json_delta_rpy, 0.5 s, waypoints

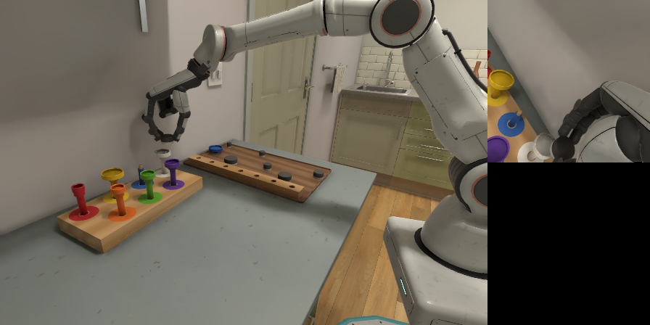R 817 -85 1008, 7 1 -100, 98 20 7, 30, tips 22 42 176, 33 93 178, 9 93 177, -14 60 80, -31 60 72. Base. Camera 405 593 1248, 24 -89 -39, -96 -27 3

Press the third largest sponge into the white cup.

{"arm": {"position": {"x": 5.7, "y": 24.3, "z": -10.3}, "rotation": {"roll": 0.2, "pitch": -0.5, "yaw": 0.8}, "grip": 0.11, "thumb": {"thumb_x": 1.1, "thumb_y": 11.9, "thumb_z": -3.2}, "index": {"index_x": -0.6, "index_y": -5.4, "index_z": -1.7}, "middle": {"middle_x": -0.2, "middle_y": -6.2, "middle_z": -2.1}, "ring": {"ring_x": -0.2, "ring_y": 0.3, "ring_z": -0.2}, "little": {"little_x": 0.5, "little_y": 0.0, "little_z": -0.2}}}
